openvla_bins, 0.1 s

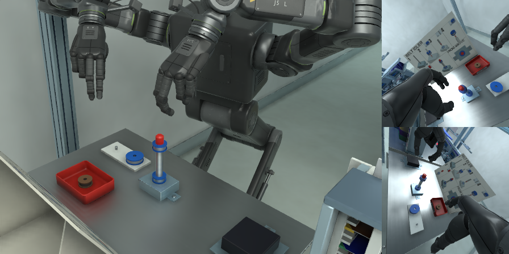R -218 -101 973, -4 89 46, 7 46 -89, 96, tips 15 -12 123, 24 105 124, 7 106 125, -10 40 66, -22 39 60. L -28 -48 833, -3 86 51, 66 -37 66, 39, tips 15 -20 124, 24 -74 125, 7 -74 125, -10 -40 60, -22 -40 56. Camera 588, 5 -87 -49

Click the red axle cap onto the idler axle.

128 128 128 128 128 128 255 128 128 128 128 128 128 128 128 128 128 128 128 128 128 128 143 121 125 128 128 128 188 128 132 128 128 123 128 128 124 128 128 128 128 128 128 128
